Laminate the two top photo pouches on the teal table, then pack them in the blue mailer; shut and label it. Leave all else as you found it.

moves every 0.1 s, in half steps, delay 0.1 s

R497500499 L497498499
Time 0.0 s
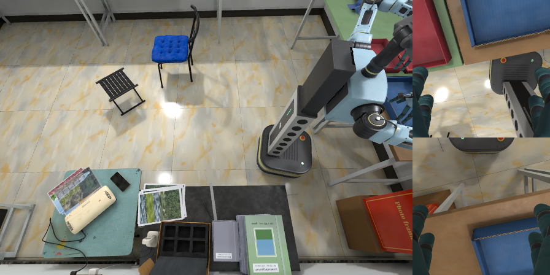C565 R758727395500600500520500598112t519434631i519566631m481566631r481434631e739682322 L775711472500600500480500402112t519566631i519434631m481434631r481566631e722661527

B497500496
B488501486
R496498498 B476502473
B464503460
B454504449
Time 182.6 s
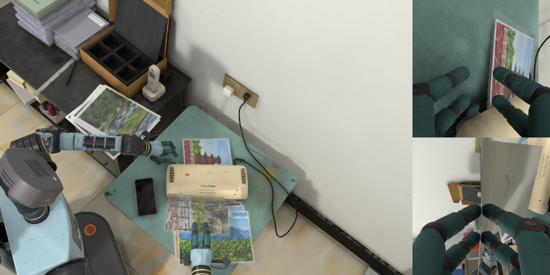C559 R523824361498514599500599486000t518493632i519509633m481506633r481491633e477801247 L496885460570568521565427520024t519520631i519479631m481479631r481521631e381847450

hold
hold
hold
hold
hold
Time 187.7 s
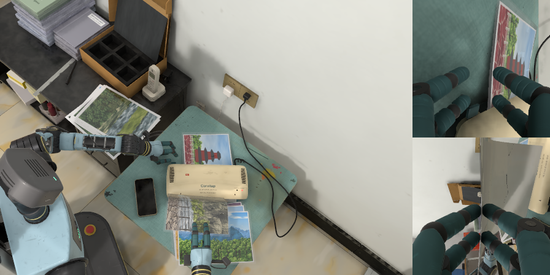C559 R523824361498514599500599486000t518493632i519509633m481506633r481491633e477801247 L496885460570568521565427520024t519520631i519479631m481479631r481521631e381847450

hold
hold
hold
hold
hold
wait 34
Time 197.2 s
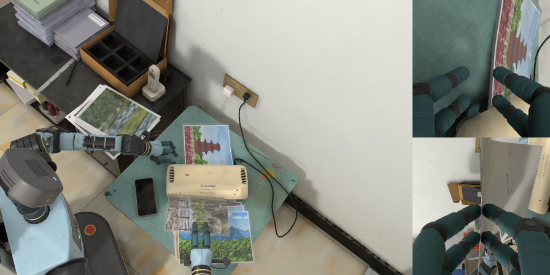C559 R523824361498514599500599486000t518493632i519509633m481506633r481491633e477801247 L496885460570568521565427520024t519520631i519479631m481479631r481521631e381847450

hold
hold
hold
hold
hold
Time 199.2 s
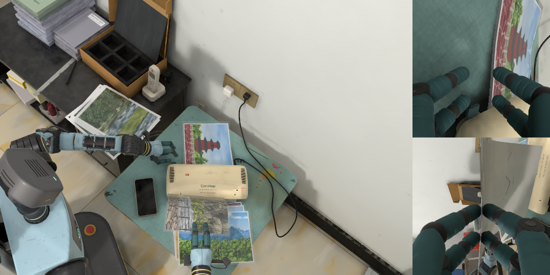C559 R523824361498514599500599486000t518493632i519509633m481506633r481491633e477801247 L496885460570568521565427520024t519520631i519479631m481479631r481521631e381847450

hold
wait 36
L502502499
L509504498500498500500
L518508497
L526510495500496500500
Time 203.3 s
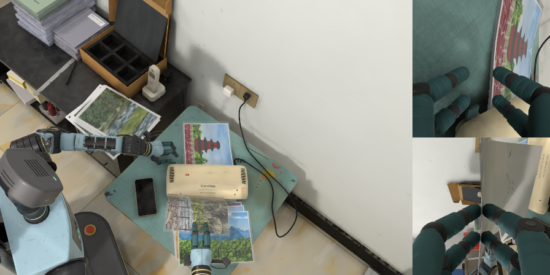C559 R523824361498514599500599486000t518493632i519509633m481506633r481491633e477801247 L498886460570568522565427521024t519520631i519479631m481479631r481521631e383848449

L529512492500496500500
L531512492500496500500
L527510493
L520506495m500501500
L511504497500498500500m500502500
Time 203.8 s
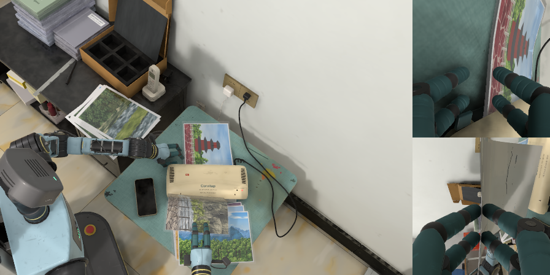C559 R523824361498514599500599486000t518493632i519509633m481506633r481491633e477801247 L504889458569568523565427522024t519520631i519479631m481478631r481521631e389850447

hold
hold
hold
L504498501
L510500501500502500500
L520500504500504500500
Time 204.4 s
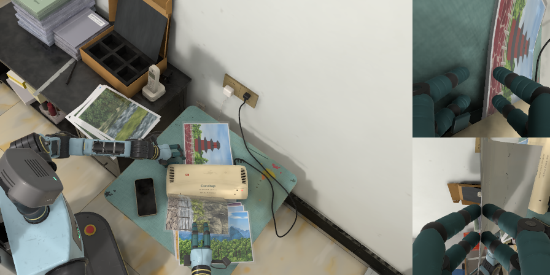C559 R523824361498514599500599486000t518493632i519509633m481506633r481491633e477801247 L505889458569568524565427523024t519520631i519479631m481479631r481521631e391850446

L526502505500506500500m500502500
L527500506
L526500503499504498500
L524498505495502496500e521488512
R498500499 L521498506487502496500e517484520
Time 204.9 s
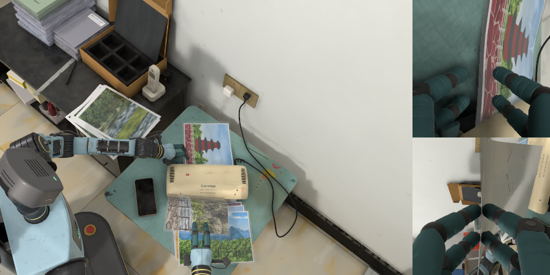C559 R523824361498514599500599486000t518493632i519509633m481506633r481491633e477801247 L509890459570568521565427520024t519520631i519479631m481478631r481521631e395849447

L518496509477502493500e512480524
L514494510469502491500e506476531
L516492509474508490500m500504500e508472536
L521490508479512492500i500498501e512468537
L525488507490518493500i500497501e522464538
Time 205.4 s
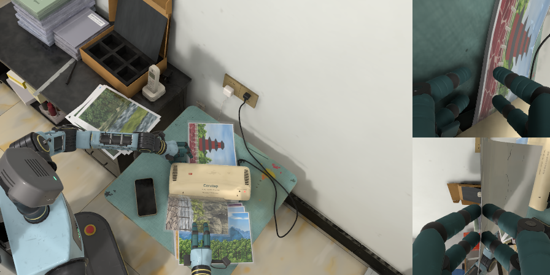C559 R523824361498514599500599486000t518493632i519509633m481506633r481491633e477801247 L513890460574567508562427529022t519520631i519482631m481478632r481521631e397844454

L529488506496520493500i500497501m500505499e527460535
L526490505500520494500i500497501e528462531
L521492506501516496500i500499500m500506499e525470522
Le517480513
L506494502
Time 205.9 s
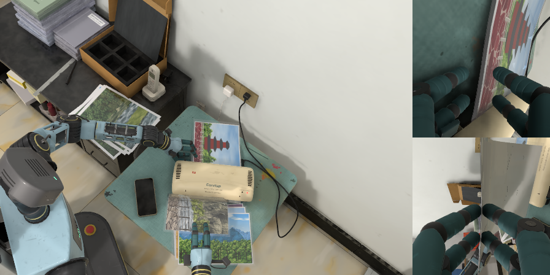C559 R523824361498514599500599486000t518493632i519509633m481506633r481491633e477801247 L518889461578563497562425522025t519520631i519479632m481479631r481521631e401838459

hold
hold
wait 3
L499496498
L495496494e500494506
L492496491e497490510
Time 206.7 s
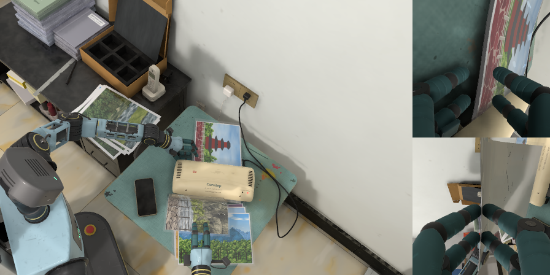C559 R523824361498514599500599486000t518493632i519509633m481506633r481491633e477801247 L519888462578563496562424521025t519520631i519479631m481480631r481521631e401837460

L490496491499496502500e495490511
L488494490e493492508
L488496492e491492508
L486496490499498502500e491492508
L484498491498496501500m500502499e490494507
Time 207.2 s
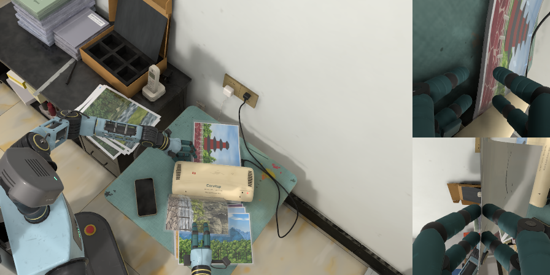C559 R523824361498514599500599486000t518493632i519509633m481506633r481491633e477801247 L517888460578563497562424522025t519520631i519479631m481481631r481521631e400835462

L484496491
L484496491
L486496490499498502500m500501500
L486496490m500501500
L486496492m500501500
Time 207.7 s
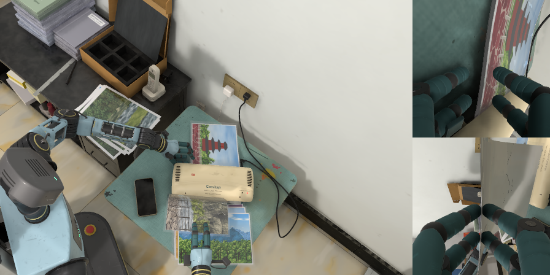C559 R523824361498514599500599486000t518493632i519509633m481506633r481491633e477801247 L514888458578563499561425523025t519520631i519479631m481480631r481521631e397836462

L484496491500498500500m500501499
L484496491
L484496489
L486494490499498502500
L486496492
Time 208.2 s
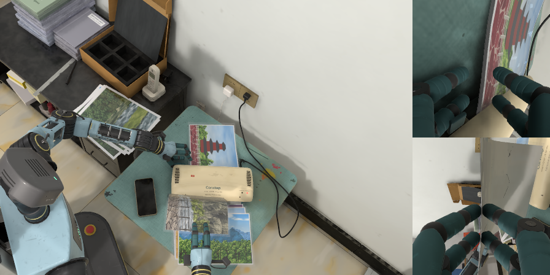C559 R523824361498514599500599486000t518493632i519509633m481506633r481491633e477801247 L512888456578563500561424524025t519520631i519479631m481478631r481521631e394836462

L486496492498498501500m500504499
L486496492498498501500
L486496490m500505499
L488496490499498502500
L490496493
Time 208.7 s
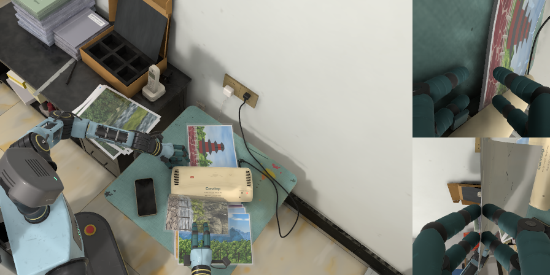C559 R523824361498514599500599486000t518493632i519509633m481506633r481491633e477801247 L509888455578563501561425525025t519520631i519479631m481478631r481521631e392837461

Lm500505499
hold
Lm500506498
L496496499
Lm500506498
Lm500506498
L496496499500500500500
L496498499504500501500
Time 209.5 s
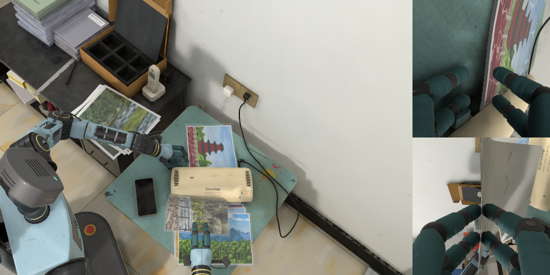C559 R523824361498514599500599486000t518493632i519509633m481506633r481491633e477801247 L509888454578563502561425525025t519520631i519479631m481479631r481521631e392837461

L496500499511500505500
L496502499521500508500
L496502499526500512500
L498502506524498511500
L500502515518496509500
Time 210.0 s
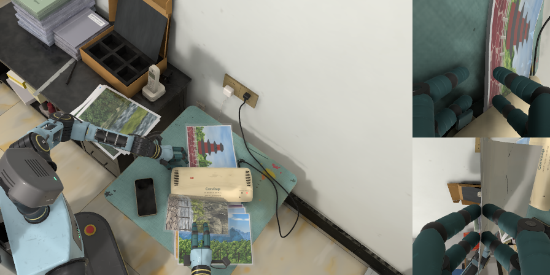C559 R523824361498514599500599486000t518493632i519509633m481506633r481491633e477801247 L508889454574566510564425515025t519520631i519479631m481482630r481521631e393839460

L504502522508494507500m500502500
L507500525503492505500m500500501
L512500524501492502500m500497501
L517500521501492502500m500496501
L518498516
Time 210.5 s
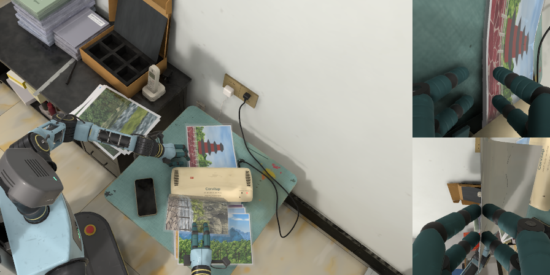C559 R523824361498514599500599486000t518493632i519509633m481506633r481491633e477801247 L510890459571568517566427516025t519520631i519479631m481482631r481521631e396839459

L516498509500496500500
L509498505
Lm500499500
hold
hold
L504500501
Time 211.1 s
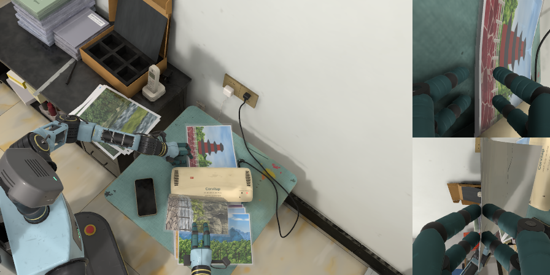C559 R523824361498514599500599486000t518493632i519509633m481506633r481491633e477801247 L513889460571568518566427517025t519520631i519479631m481480631r481521631e398839459

L506500502500498500500
L511500505500496500500
L513500506498494499500
L512498510490494497500
L510496509483494495500
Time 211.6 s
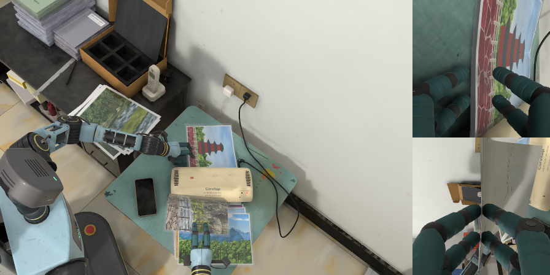C559 R523824361498514599500599486000t518493632i519509633m481506633r481491633e477801247 L515890461571568519565427520025t519520631i519479631m481480631r481521631e401839458

L505496512475494493500
L505494512472496490500
L507494510472498490500
L512494510478504491500
L517494507486512492500
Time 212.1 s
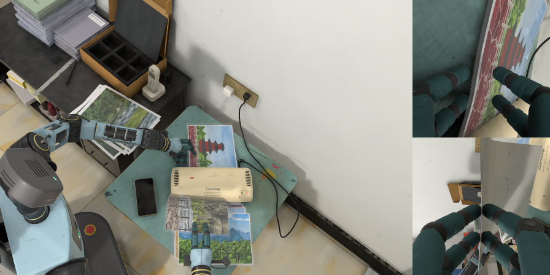C559 R523824361498514599500599486000t518493632i519509633m481506633r481491633e477801247 L517889463574567508561428534024t519520631i519480631m481479631r481521631e401838460

L524494505494518492500
L528494504500520494500
L528494504502522494500
L524494505504518495500e529476508
L517494505503514497500e524478509
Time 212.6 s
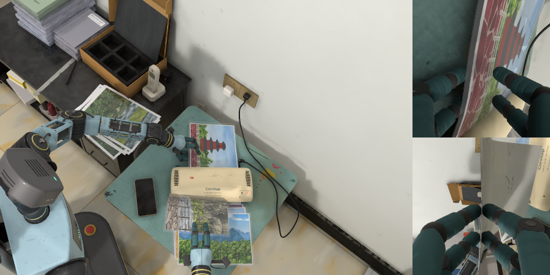C559 R523824361498514599500599486000t518493632i519509633m481506633r481491633e477801247 L523888464577563496562426526025t519520631i519479631m481479631r481521631e406834461

L510496503e517484507
L504498501501504498500
hold
hold
hold
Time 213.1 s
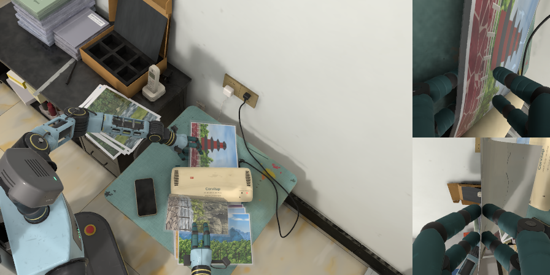C559 R523824361498514599500599486000t518493632i519509633m481506633r481491633e477801247 L524888464578562494562425524025t519520631i519479631m481479631r481521631e407832462

hold
L500498500502500499500t500494500i500505500m500504500r500495500
L499498502e501494502
L498500501507500496500t500494500i500505500m500504500r500495500e501492504
L497500503510500493500t500494500i500505500m500505500r500495500
L498500501513500491500t500494500i500505500r500495500
L498500501513500491500t500494500i500505500m500505500r500495500e495502503
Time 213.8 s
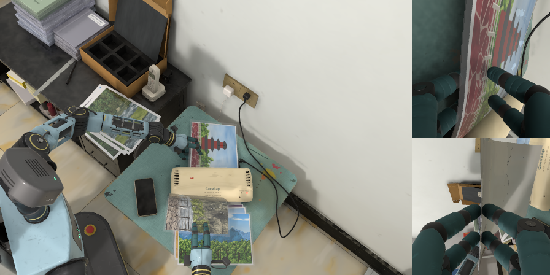C559 R523824361498514599500599486000t518493632i519509633m481506633r481491633e477800247 L524888465580560497560422521010t519512631i519486631m481485631r481515631e407831463

L498498501513500491500t500494500i500505500m500505500r500495500
L498500501510500493500t500494500i500505500m500505500r500495500
L498498499508500494500t500494499i500506500m500505500r500495500e498500499
L498498499506500495500t500493499i500507499m500505500r500495500
L499498504t500497499i500503499m500506500r500494500
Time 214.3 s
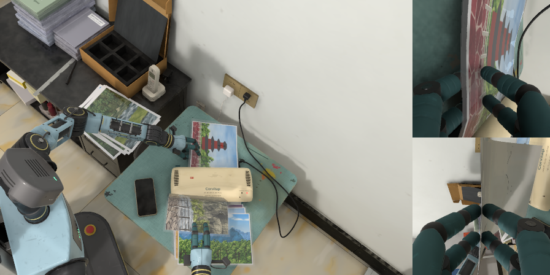C559 R523824361498514599500599486000t518493632i519509633m481506633r481491633e477801247 L523888465583556501556418515002t519506633i519488633m481490632r481509632e406831463

L497498510503500497500i500503498m500507499r500493499e500492506
L495498524508500494500m500503499r500492499e499488510
L491498537510500493500t500491496i500513495m500512495r500490495e497486512
L489496547513500491500t500482491i500526487m500526486r500477486e495486511
L487494552513500489500t500474484i500537476m500537475r500467475e491490508
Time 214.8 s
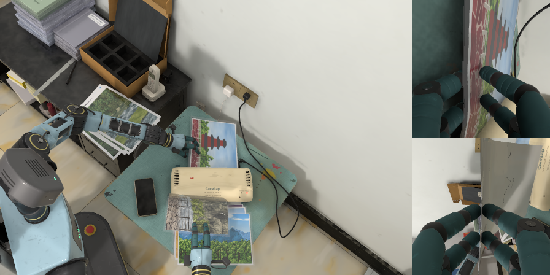C559 R523824361498514599500599486000t518493632i519509633m481506633r481491633e477801247 L523888469585553504552415511000t519506632i519489632m481489633r481506632e405829465

L483492553514500487500t500472482i500539473m500539472r500464472e486496506
L480488555517502486500
L476482553518504482500
L473474549518506480500
L471462535516506480500
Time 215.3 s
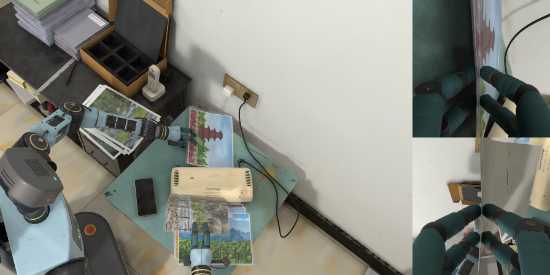C559 R523824361498514599500599486000t518493632i519509633m481506633r481491633e477801247 L519885480590544508544410500000t519506632i519490632m481490632r481505632e400829466

L471448521512506481500i500538473
L472434502507506481500
R498498499 L474422488502508480500
L476416481500508479500
L478414477498508479500
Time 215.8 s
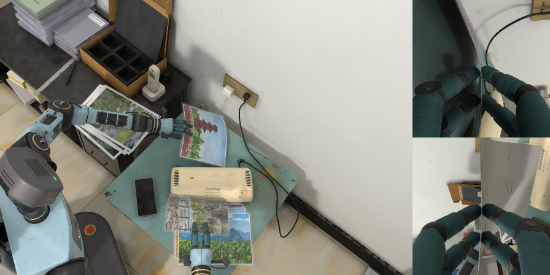C559 R523824361498514599500599486000t518493632i519509633m481506633r481491633e477801247 L514873483595531506531405492000t519506632i519490632m481490632r481505632e390828468

L478416477498508479500
L478418477497508480500
L481432480497506482500
L486448483498506487500
L491470489
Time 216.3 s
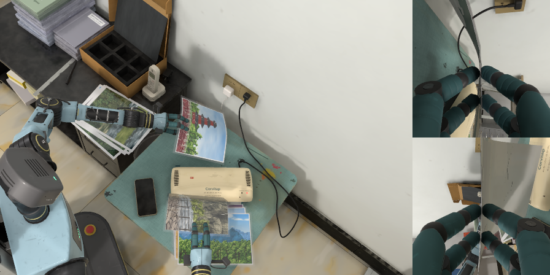C559 R523824361498514599500599486000t518493632i519509633m481506633r481491633e477801247 L510857478598518501518402493000t519506633i519491632m481490632r481505632e382826469

hold
hold
hold
hold
hold
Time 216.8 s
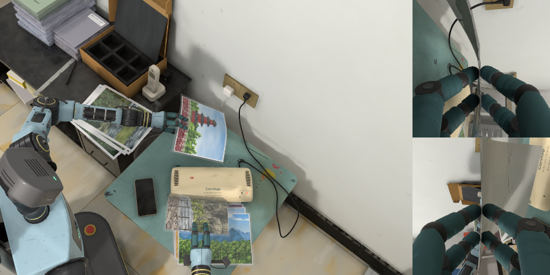C559 R523824361498514599500599486000t518493632i519509633m481506633r481491633e477801247 L509854477599516499516401493000t519506633i519491632m481490632r481505632e381826469

hold
hold
hold
hold
hold
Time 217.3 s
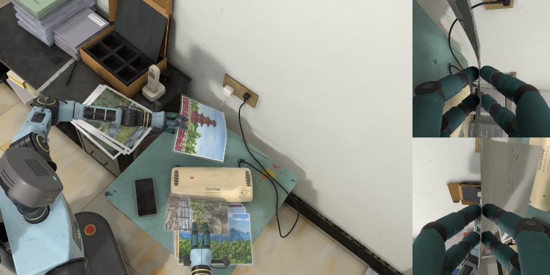C559 R523824361498514599500599486000t518493632i519509633m481506633r481491633e477801247 L509854477599516499516401493000t519506633i519491632m481490632r481505632e381826469

hold
hold
hold
hold
hold
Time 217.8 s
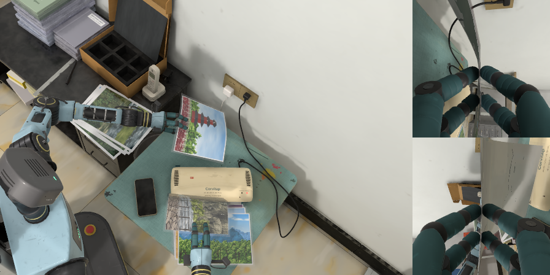C559 R523824361498514599500599486000t518493632i519509633m481506633r481491633e477801247 L509854477599516499516401493000t519506633i519491632m481490632r481505632e381826469

R498498499 L500496500
R498492499 L500492500
R498486499e502486501 L498484499e501490498
R498476499e502478501 L498476499e501482498
R498468499e502468501 L498468499e501472498
